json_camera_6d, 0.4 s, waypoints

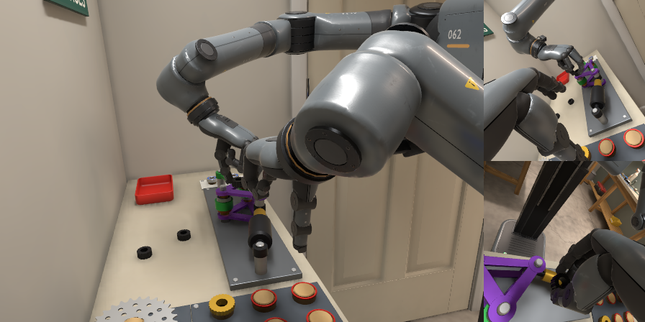R -3 33 721, 5 95 31, 95 5 -30, 21, tips 16 24 123, 25 61 125, 6 62 124, -14 43 56. L 47 60 466, -7 80 59, 37 58 -73, 96, tips 17 13 122, 29 -106 123, 6 -107 125, -13 -40 67. Base. Camera 395, -5 -95 -31
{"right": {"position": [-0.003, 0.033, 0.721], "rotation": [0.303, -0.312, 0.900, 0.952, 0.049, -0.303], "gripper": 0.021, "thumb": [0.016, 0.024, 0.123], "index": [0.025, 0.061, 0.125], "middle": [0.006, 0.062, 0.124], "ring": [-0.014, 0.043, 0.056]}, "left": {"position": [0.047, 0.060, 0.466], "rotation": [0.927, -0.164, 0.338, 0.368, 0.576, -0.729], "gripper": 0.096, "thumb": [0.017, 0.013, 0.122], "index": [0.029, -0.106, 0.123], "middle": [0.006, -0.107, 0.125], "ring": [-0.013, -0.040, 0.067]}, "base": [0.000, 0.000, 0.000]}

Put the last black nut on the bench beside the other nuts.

{"right": {"position": [-0.042, 0.044, 0.693], "rotation": [0.928, -0.160, 0.336, 0.369, 0.274, -0.888], "gripper": 0.006, "thumb": [0.019, 0.041, 0.119], "index": [0.024, 0.053, 0.122], "middle": [0.006, 0.054, 0.122], "ring": [-0.014, 0.043, 0.056]}, "left": {"position": [0.047, 0.060, 0.466], "rotation": [0.927, -0.164, 0.338, 0.368, 0.576, -0.730], "gripper": 0.096, "thumb": [0.017, 0.013, 0.122], "index": [0.029, -0.106, 0.123], "middle": [0.006, -0.107, 0.125], "ring": [-0.013, -0.040, 0.067]}, "base": [0.000, 0.000, 0.000]}
